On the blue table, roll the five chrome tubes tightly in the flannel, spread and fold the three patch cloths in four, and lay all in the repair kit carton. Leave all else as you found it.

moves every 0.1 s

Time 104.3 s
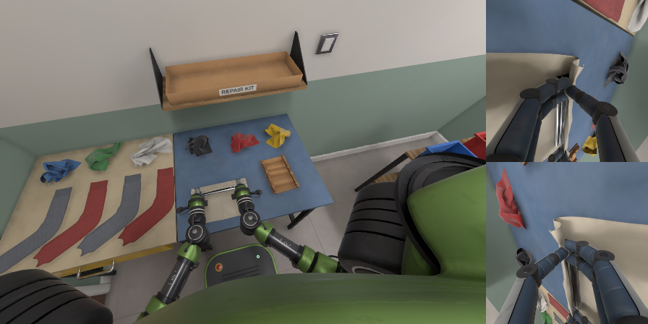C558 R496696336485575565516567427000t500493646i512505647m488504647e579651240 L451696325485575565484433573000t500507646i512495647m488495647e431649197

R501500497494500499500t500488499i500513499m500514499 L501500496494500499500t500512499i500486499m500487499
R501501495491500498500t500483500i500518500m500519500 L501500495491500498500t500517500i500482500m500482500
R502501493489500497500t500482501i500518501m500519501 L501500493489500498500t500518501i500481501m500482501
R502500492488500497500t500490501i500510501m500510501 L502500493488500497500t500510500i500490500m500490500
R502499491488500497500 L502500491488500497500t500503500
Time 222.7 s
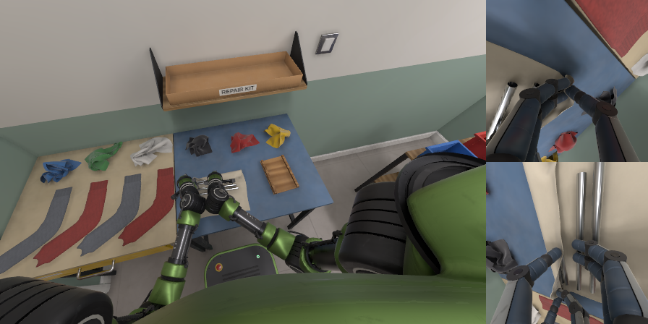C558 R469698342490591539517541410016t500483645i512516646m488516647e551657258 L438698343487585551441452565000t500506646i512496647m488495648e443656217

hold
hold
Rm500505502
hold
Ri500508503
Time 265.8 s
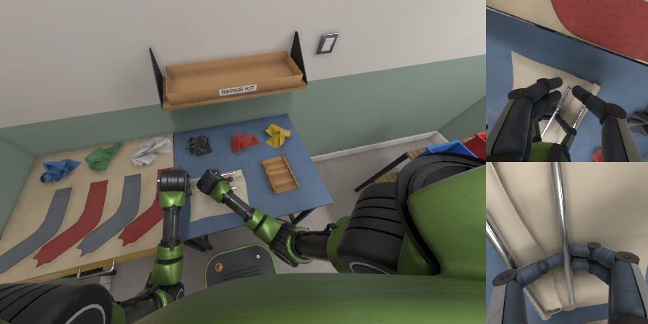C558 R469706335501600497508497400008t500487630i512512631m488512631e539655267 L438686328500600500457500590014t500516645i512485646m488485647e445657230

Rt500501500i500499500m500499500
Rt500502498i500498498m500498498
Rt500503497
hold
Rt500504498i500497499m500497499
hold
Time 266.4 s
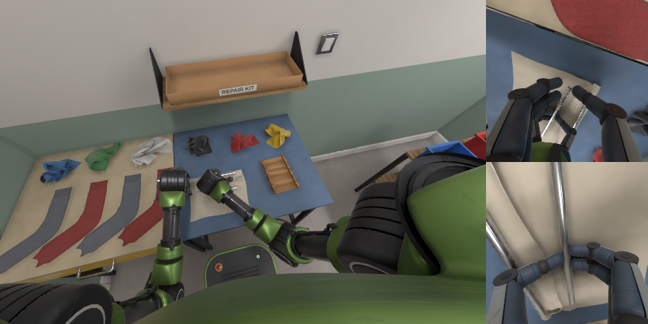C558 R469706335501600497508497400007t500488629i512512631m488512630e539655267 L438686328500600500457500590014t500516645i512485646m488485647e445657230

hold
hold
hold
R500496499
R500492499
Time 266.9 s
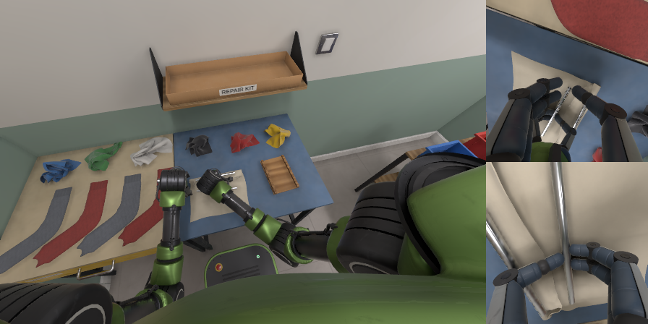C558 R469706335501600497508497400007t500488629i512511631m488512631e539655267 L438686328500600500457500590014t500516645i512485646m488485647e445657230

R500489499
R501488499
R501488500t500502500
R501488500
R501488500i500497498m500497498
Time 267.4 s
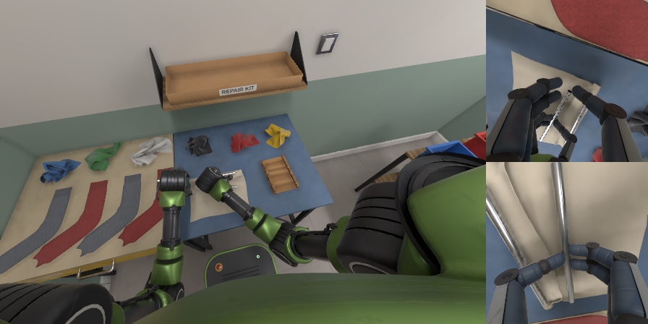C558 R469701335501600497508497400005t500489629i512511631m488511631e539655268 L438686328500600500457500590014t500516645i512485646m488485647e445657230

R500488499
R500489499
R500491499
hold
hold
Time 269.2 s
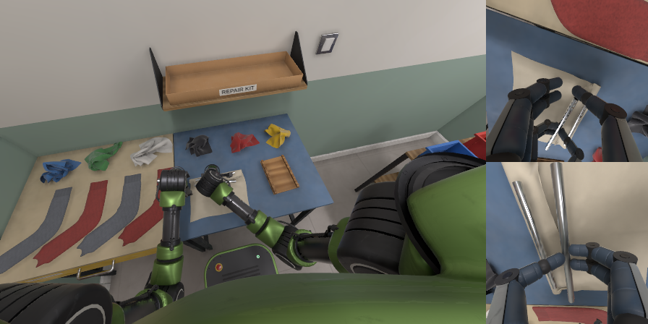C558 R468696340497599514513514402005t500489629i512511631m488511630e542656265 L438686328500600500457500590014t500516645i512485646m488485647e445657230

R499499508510497502500
R499500508510497502500
R499501508511497502500
R499502509511497502500
R499503509510497502500
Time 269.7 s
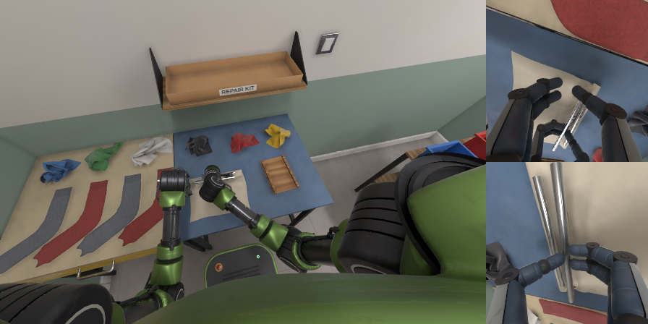C558 R468696345493595529516530406005t500489629i512511631m488511630e545656263 L438686328500600500457500590014t500516645i512485646m488485647e445657230

R500504509510497502500
R500504508509497501500
R500503506508498501500
R499502504506499501500
hold
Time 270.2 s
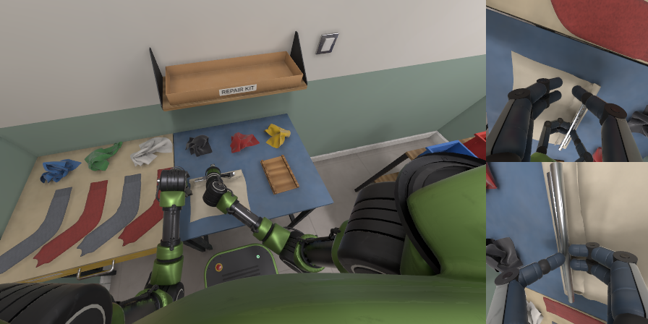C558 R467698348491591540519541411005t500489629i512511631m488511630e547656261 L438686328500600500457500590014t500516645i512485646m488485647e445657230

hold
hold
R501501500
R501503501
R501504501
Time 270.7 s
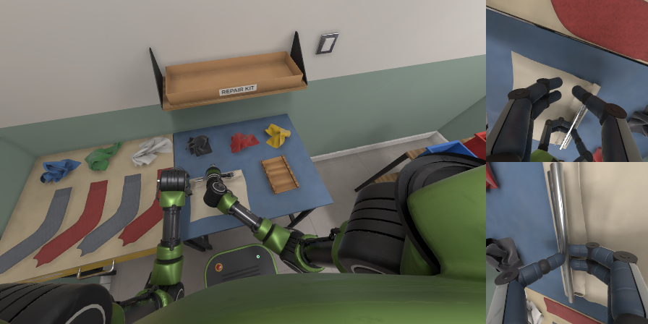C558 R467699349490591541519542411005t500489629i512511631m488511630e547656261 L438686328500600500457500590014t500516645i512485646m488485647e445657230

R500504500
R500504500
R500503499
R501502499
R501501499
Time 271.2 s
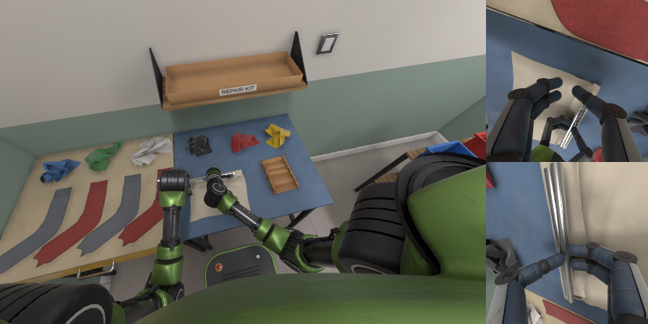C558 R467700349490590541519543412005t500489629i512511631m488511630e547656261 L438686328500600500457500590014t500516645i512485646m488485647e445657230

hold
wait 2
Rt500501499i500498499m500499499
Rt500501500i500499500m500499500
Rt500498500i500502500m500502500
R501499498t500497500i500503500m500503500
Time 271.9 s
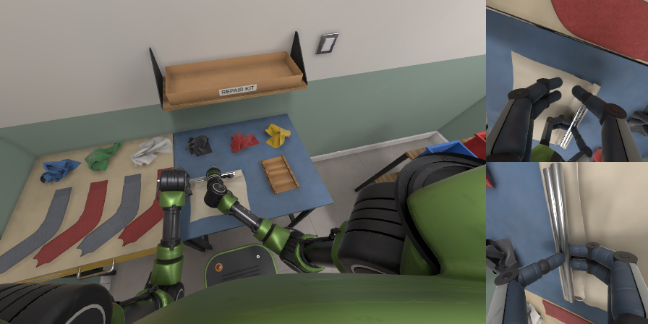C558 R467701349490591541519543411006t500488629i512511631m488511631e547656261 L438686328500600500457500590014t500516645i512485646m488485647e445657230

hold
Rt500498500i500502500
R500500499
Rt500499500
hold
hold
R501499499
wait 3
R500497499
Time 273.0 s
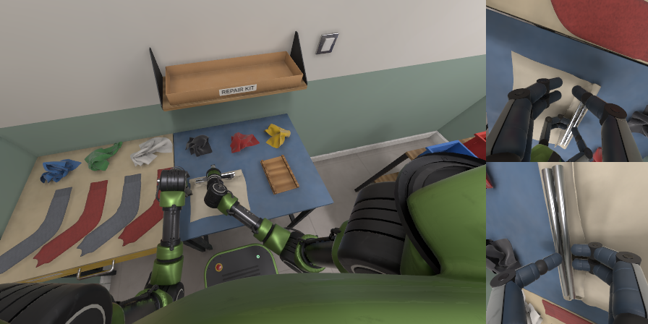C558 R467701349490591541519543411012t500485629i512514631m488514631e547657261 L438686328500600500457500590014t500516645i512485646m488485647e445657230

R500494500
R501489499
R502485498
R504484497497500499500
R505484495495500499500
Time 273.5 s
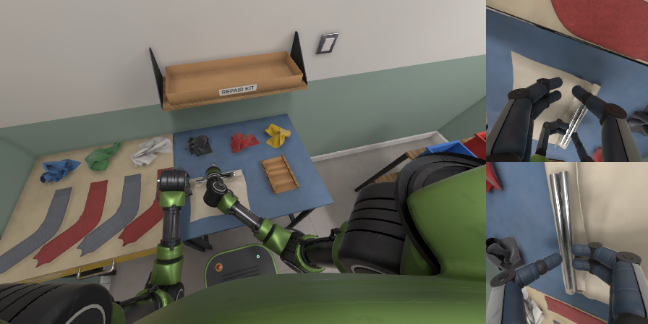C558 R468696348490591541519542411012t500485629i512514631m488514631e547657261 L438686328500600500457500590014t500516645i512485646m488485647e445657230

R508485493492500498500
R510486491491499498500
R512487490490499498500
R513489488491500498500
R514490488492500498500
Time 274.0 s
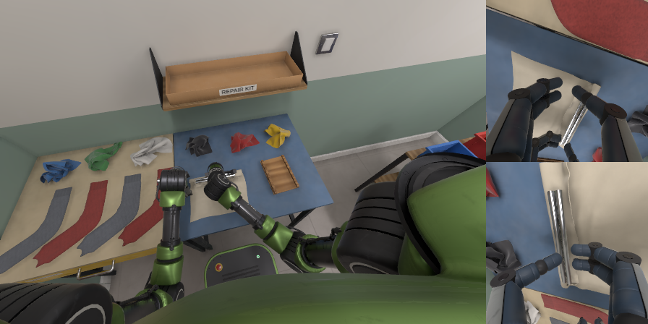C558 R471691345492595530521531407012t500485629i512514631m488514631e548657261 L438686328500600500457500590014t500516645i512485646m488485647e445657230

R514492487492500498500
R514492488493500498500
R513493489494500498500
R511494491496500498500
R508496493497500499500
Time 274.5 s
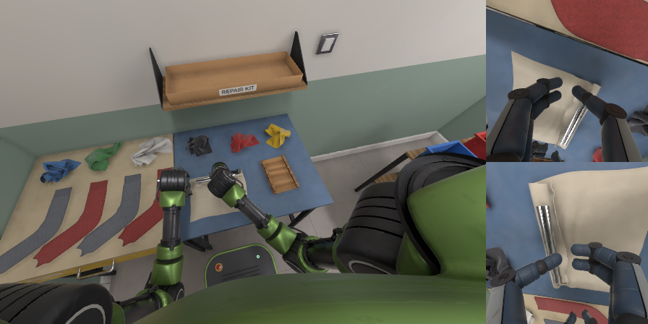C558 R477688340495598519521520404012t500485629i512514631m488514631e549657260 L438686328500600500457500590014t500516645i512485646m488485647e445657230

hold
hold
R501499499499500500500
hold
hold
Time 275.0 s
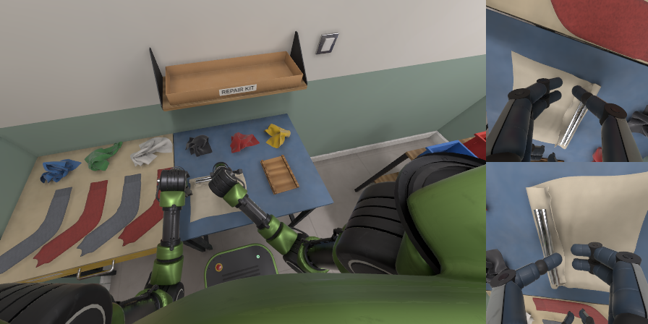C558 R479687339496598517521517404012t500485629i512514631m488514631e550657259 L438686328500600500457500590014t500516645i512485646m488485647e445657230

hold
Rt500493507i500507506m500507506
Rt500474517i500525516m500525516
Rt500453517i500541517m500541517
Rt500451510i500548510m500548510
hold
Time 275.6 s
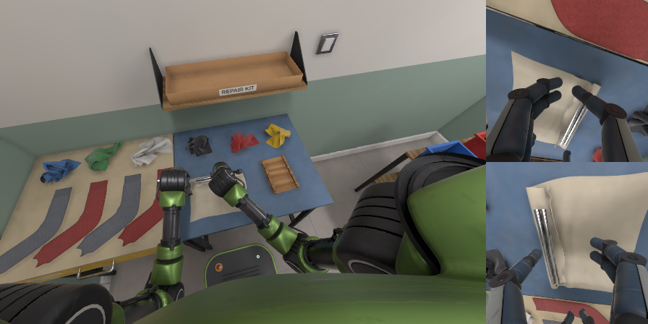C558 R479687339496598517521517404090t500444648i512551649m488551649e550657259 L438686328500600500457500590014t500516645i512485646m488485647e445657230

Rt500482497i500519498
Rt500492498i500511498m500511498
hold
Rt500503499i500497499m500498499 Lt500504500i500496500m500496500
R501500497t500512500i500489500m500489500 L502499498t500506500i500494500m500494500
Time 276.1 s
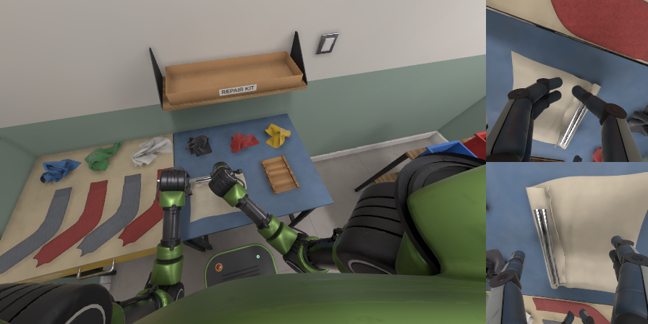C558 R479687339496598517521517404126t500425646i512574647m488573647e550657259 L438686328500600500457500590014t500516645i512485646m488485647e445657230

R503500495i500489500m500489500 L504500496
R505500493499500500500t500511499i500490499m500490499 L506500494500501500500
R506499491t500511499i500490499m500490499 L508500493499502500500
R507499489498501499500t500511500i500489500m500489500 L510500492
R507500488498501499500t500512500i500488500m500488500 L511501491500502500500
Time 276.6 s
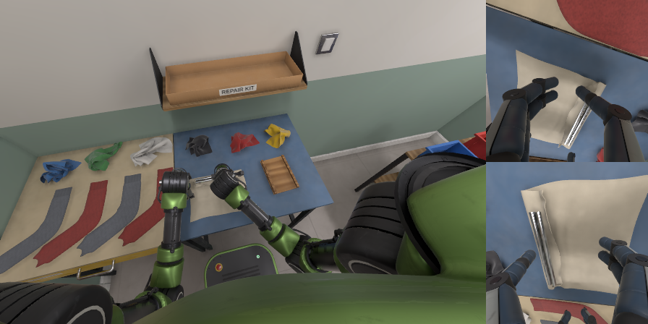C558 R480687336496599516521516404093t500444645i512554646m488554646e552657258 L440686326500600499458501591026t500522645i512479646m488479647e445657228

R508501488498501499500t500513500i500488500m500488500 L512501490500502500500
R508501488498501500500t500512500i500488500m500488500 L512502490500503500500
R508501488498501500500t500512500i500488500m500488500 L512502490
R508501488497501500500t500512500i500488500m500488500 L511502490500502500500
R508502488497500499500t500512500i500488500m500488500 L511502490500502500500
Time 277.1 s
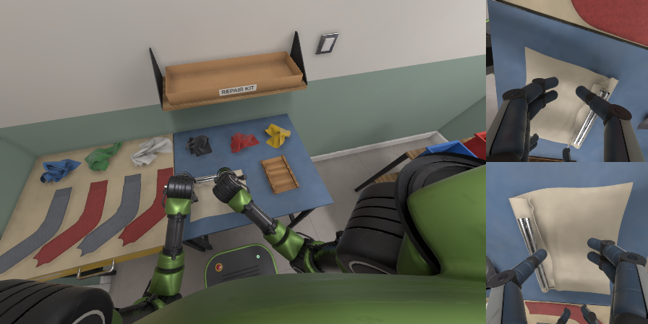C558 R484688331497599512520513403058t500462645i512537647m488537647e555657255 L445687322500600499461501592026t500522645i512479646m488479647e444656224

R508502488497500499500t500512500i500488500m500488500 L511503490499503500500
R508502488t500512500i500488500m500488500 L511503490499503500500
R508502487497501500500t500503500i500498500m500498500 L511503490500503499500
R508503487497501499500t500506499i500495499m500496499 L511503490500503499500
R507503488497501499500t500501500i500499500m500499500 L511504490500503500500
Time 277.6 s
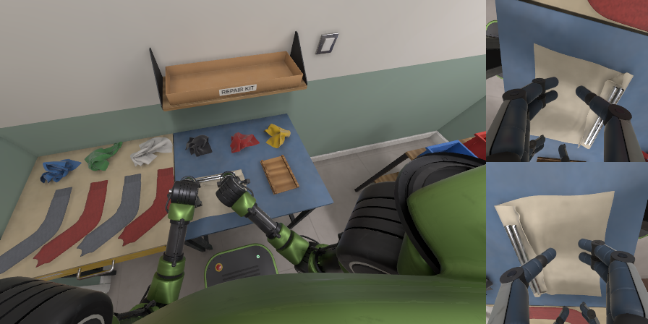C558 R487689326498600508519508402034t500475645i512525647m488525647e558656253 L450688317500600499465501594026t500522645i512479646m488479647e443656220

R507503488497501499500t500504499i500496499m500496499 L510505490500503500500
R507504488497501499500t500501500i500498500m500498500 L510505490500503500500
R507505488497501499500t500502500 L510506490499503499500
R507506489497500500500t500505499i500497500m500497500 L510506490499503500500
R507506489497500500500t500500501i500500501m500500501 L509507490500503500500
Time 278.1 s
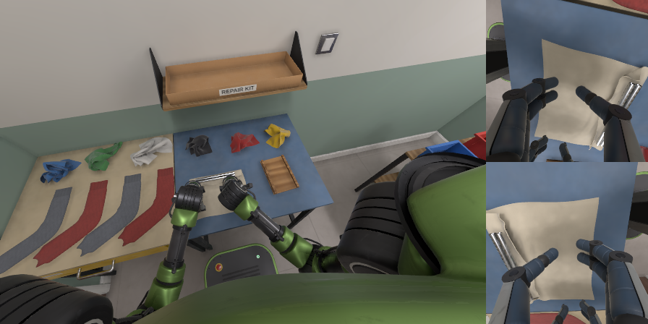C558 R490691321499600504518504402027t500478645i512522646m488522646e561656251 L454691314500600498469502595026t500522645i512479646m488479647e442655216

R507507490t500503499i500497499m500497499 L508508491
R506509490498500499500t500498501i500500501m500500501 L507509491500502500500
R505510491498500499500m500499500 L507510492500502499500
R504511492498500499500i500501501 L506510493500502499500
R503510493498500500500 L505510494500502500500
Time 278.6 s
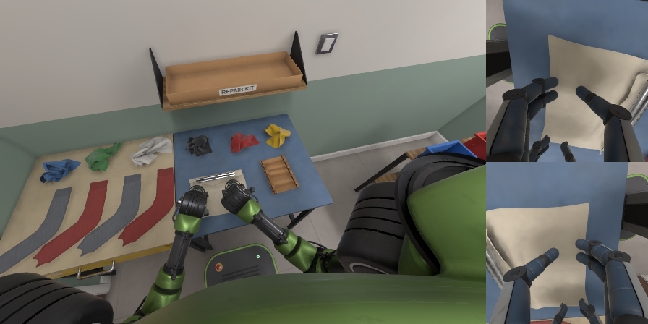C558 R492695317500600500518500402025t500479645i512521647m488521647e564656249 L457695310501600498473502596026t500522645i512479646m488479647e440655212

R502509494498500500500t500499500 L504508495500502500500
R502506496 L502506496
hold
R501501499
hold
hold
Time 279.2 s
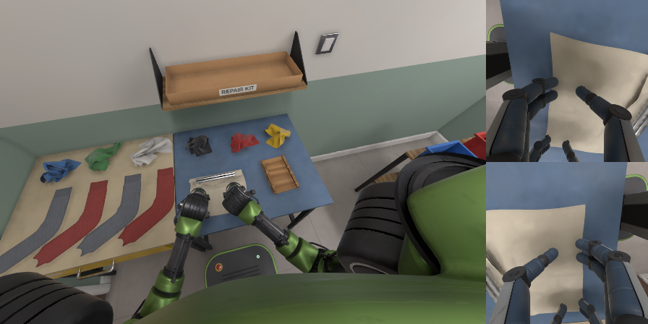C558 R493698315500600499518499402026t500478646i512521647m488521647e565656248 L458698309501600498474502597026t500522645i512479646m488479647e439654211

hold
R500501500 L501501499
R500502500 L501503500
R500505500 L500505500
R500506500 L500506500
R500508500 L500507500
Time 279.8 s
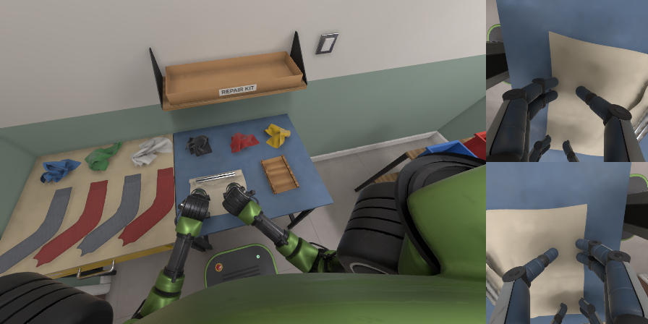C558 R493700316500600499518499402026t500478646i512521647m488521647e565656248 L458700309501600498474502597026t500522645i512479646m488479647e439654211

R500507501 L500507501
R500506500 L500506501
R500504500 L500505500
R500503500
hold
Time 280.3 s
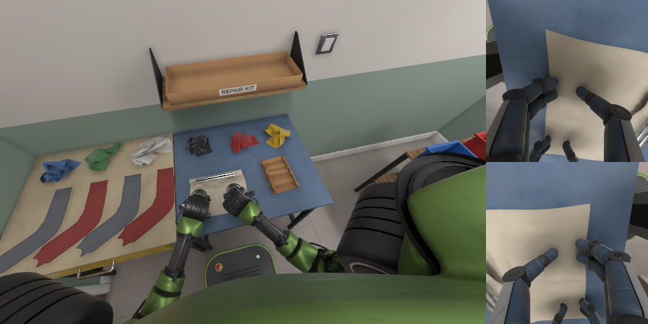C558 R493702316500600499518499402026t500478646i512521647m488521647e565656248 L458702309501600498474502597026t500522645i512479646m488479647e439654211

hold
Ri500500499
hold
Rt500504500i500495500m500496500 Lt500496500i500504500m500505500
R500500500t500505500m500495500 L500500501t500495500i500505500
R500501501m500495500 L499500502t500495500m500506500
R500501502t500505500i500494500m500495500 L499500503t500495500i500505500m500506500
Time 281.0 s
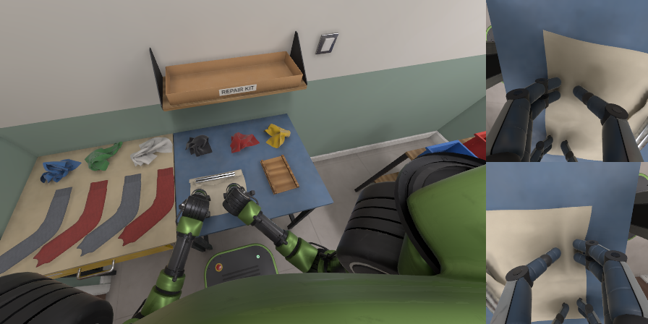C558 R493702316500600499518499402018t500482645i512517647m488517647e564656248 L458702310501600498474502597018t500518645i512483646m488483647e439654211

R500501503t500505500i500494500m500495500 L499500503t500495500i500505500m500506500
R500501503t500505500i500494500m500495500 L500500503t500495500i500505500m500506500
R500501503t500505500i500494500m500495500 L500500503t500495500i500505500m500506500
R500501502t500505500i500494500m500495500 L500500502t500495500i500505500m500506500
R500500502t500505500i500495500m500495500 L499500502t500495500i500505500m500506500
